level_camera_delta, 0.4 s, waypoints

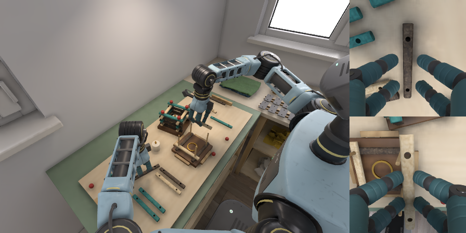R 103 528 533, 0 100 0, 64 0 77, 8, tips 19 -11 131, 19 13 131, -19 14 131, -19 -10 131. L -135 615 352, 0 100 0, -53 0 85, 20, tips 18 18 131, 19 -19 132, -19 -18 131, -19 18 131. Base. Camera 681, 0 69 73, 100 1 0

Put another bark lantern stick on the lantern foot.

R503517478500504500492t500513494i500479490m500479490r500518491 L507531505500500500499t500500500i500500500m500501500r500500500 B500500500
